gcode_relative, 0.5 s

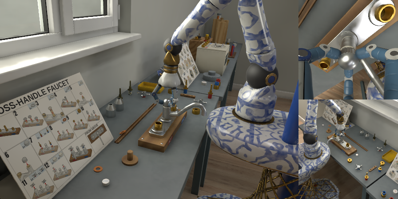R 407 48 122, 1 0 -100, -96 -29 -1, 29, tips 0 -23 132, 20 12 132, -18 12 132. Base. Camera 127 1008 556, 33 -86 -38, -93 -37 5

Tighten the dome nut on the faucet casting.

G91 G1 X0.0 Y0.0 Z0.0 A-0.1 B-0.1 C1.4 S31.4
M100 (thumb) 0.0 -10.8 5.3
M100 (index) 16.5 8.0 9.7
M100 (middle) -14.0 9.3 9.3
